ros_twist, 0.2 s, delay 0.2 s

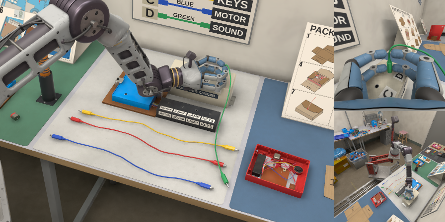R 492 -828 110, -12 -99 0, -99 12 0, 7, tips 19 -12 130, 18 11 130, -18 13 130, -18 -13 130. Base. Camera -468 -190 945, 68 -31 -67, -37 -93 6

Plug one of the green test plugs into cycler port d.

twist: {linear: {x: 0.000, y: 0.003, z: 0.002}, angular: {x: 0.00, y: 0.00, z: 0.00}}
gripper: {position: 0.015}
thumb: {thumb_x: 0.000, thumb_y: 0.000, thumb_z: 0.000}
index: {index_x: 0.000, index_y: 0.000, index_z: 0.000}
middle: {middle_x: 0.000, middle_y: 0.000, middle_z: 0.000}
ring: {ring_x: 0.000, ring_y: 0.000, ring_z: 0.000}
cmd_vel: {linear: {x: 0.000, y: 0.000}, angular: {z: 0.00}}
